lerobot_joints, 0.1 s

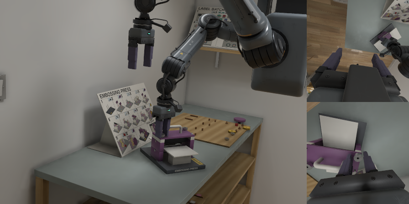R joints 102 -15 -129 82 -50 16 -156, 429 94 990, 0 0 -100, 26 97 0, 34. L joints -23 139 33 114 -69 39 146, 432 315 1300, 0 0 -100, 0 -100 0, 94. Torso joints 630. Base. Camera -181 1391 1459, 44 -87 -23, -88 -47 8
{"right_j1.pos": 101.8, "right_j2.pos": -14.6, "right_j3.pos": -128.5, "right_j4.pos": 82.3, "right_j5.pos": -49.8, "right_j6.pos": 16.2, "right_j7.pos": -156.1, "right_grip.pos": 36, "left_j1.pos": -23.3, "left_j2.pos": 138.8, "left_j3.pos": 33.5, "left_j4.pos": 113.8, "left_j5.pos": -69.2, "left_j6.pos": 39.3, "left_j7.pos": 145.8, "left_grip.pos": 100, "t1.pos": 629.9, "forward.pos": 0.0, "left.pos": 0.0, "turn_left.pos": 0.0}

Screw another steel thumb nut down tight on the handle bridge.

{"right_j1.pos": 101.8, "right_j2.pos": -14.6, "right_j3.pos": -128.6, "right_j4.pos": 82.3, "right_j5.pos": -49.8, "right_j6.pos": 16.2, "right_j7.pos": -156.2, "right_grip.pos": 0, "left_j1.pos": -23.3, "left_j2.pos": 138.8, "left_j3.pos": 33.5, "left_j4.pos": 113.8, "left_j5.pos": -69.2, "left_j6.pos": 39.3, "left_j7.pos": 145.8, "left_grip.pos": 100, "t1.pos": 629.9, "forward.pos": 0.2, "left.pos": -0.2, "turn_left.pos": 0.0}
